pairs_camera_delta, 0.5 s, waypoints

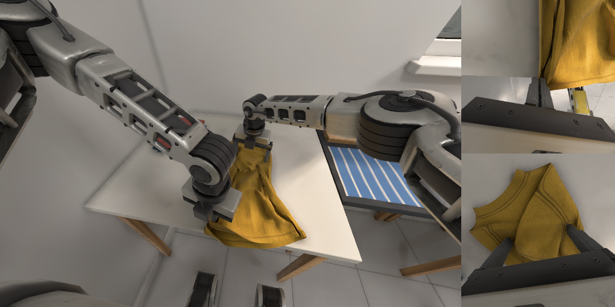R 78 4 597, 3 65 76, 93 26 -26, 110. L -45 155 380, -8 70 71, 91 34 -23, 2. Base. Camera 439, 0 -71 -70

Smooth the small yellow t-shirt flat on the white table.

R: position x=+2 y=+0 z=+4 rotation rx=+0.0 ry=+2.3 rz=+2.9 | L: position x=-4 y=-8 z=+10 rotation rx=-0.5 ry=+13.0 rz=+9.5 grip=-2
